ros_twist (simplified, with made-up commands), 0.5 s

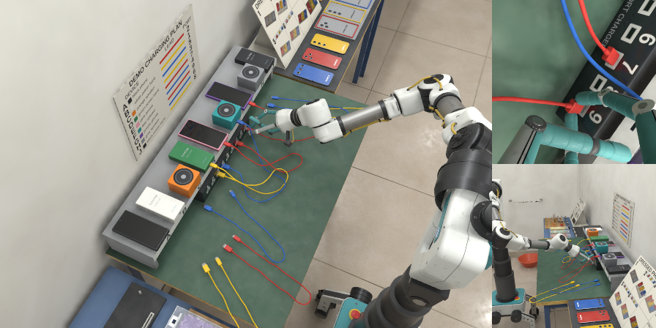R 673 -366 38, 75 7 -65, 65 3 76, 39, tips 0 53 154, 12 2 200, -12 3 200. Base. Camera 223 572 1385, 25 -49 -83, -90 -44 -1

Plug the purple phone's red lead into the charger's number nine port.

twist: {linear: {x: -0.005, y: 0.000, z: 0.001}, angular: {x: 0.00, y: 0.00, z: 0.00}}
gripper: {position: 0.024}
thumb: {thumb_x: 0.000, thumb_y: 0.000, thumb_z: 0.000}
index: {index_x: 0.000, index_y: 0.000, index_z: 0.000}
middle: {middle_x: 0.000, middle_y: 0.000, middle_z: 0.000}
cmd_vel: {linear: {x: 0.000, y: 0.000}, angular: {z: 0.000}}
